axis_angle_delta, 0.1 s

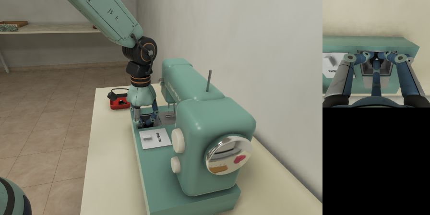R 394 166 69, 0 1 -100, 53 85 1, 15, tips 0 -15 146, 10 7 145, -16 10 146. Base. Camera 293 -342 447, 27 81 -52, 95 -30 2

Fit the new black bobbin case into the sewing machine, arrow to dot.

position: 0.0 0.0 -0.1; rotation: -0.84 -0.42 0.34 0.1; gripper: 1.7; thumb: 0.0 0.0 0.0; index: 0.6 0.2 0.1; middle: 0.1 -0.1 0.0
base: 0.0 0.0 0.0
